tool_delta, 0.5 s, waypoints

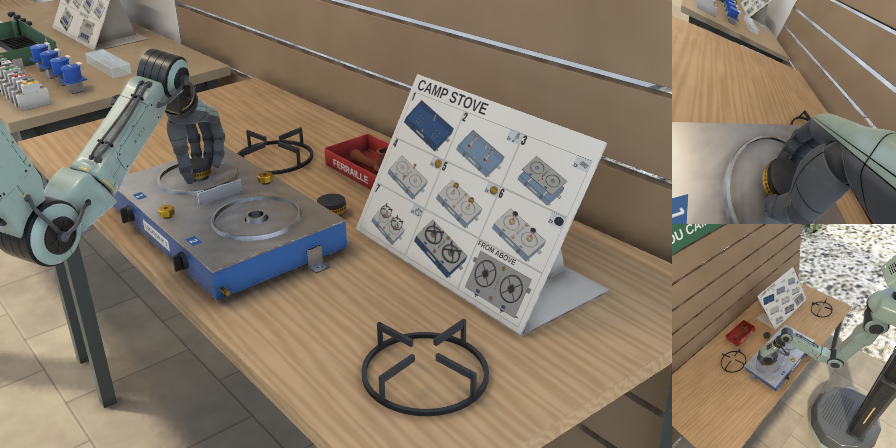R -317 650 1477, 0 100 0, 17 0 98, 49, tips 20 22 148, 28 91 150, 5 90 150, -16 84 146. Base. Camera 1558, -3 47 88, 100 6 0

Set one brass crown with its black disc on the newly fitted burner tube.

R500501505500500500488t500499500i500501500m500501500r500500500 B500500500
